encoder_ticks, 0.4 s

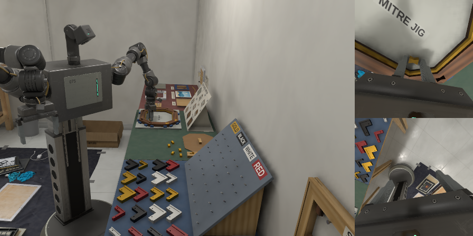R joints 146 46 -132 113 -78 34 146, 449 -373 1172, 0 0 -100, 0 -100 0, 110. L joints 59 126 -126 115 -27 -5 -44, -19 629 834, 0 0 -100, 92 -40 0, 33. Torso joints 757. Base. Camera 1445 -761 1643, -61 70 -37, 74 67 5
3713,2568,541,3333,1158,2437,3715,110,2722,3484,612,3354,1743,1996,1546,33,757,0,0,2048

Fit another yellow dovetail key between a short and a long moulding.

3713,2568,541,3333,1157,2437,3714,110,2685,3511,663,3379,1725,2010,1553,33,757,0,0,2048
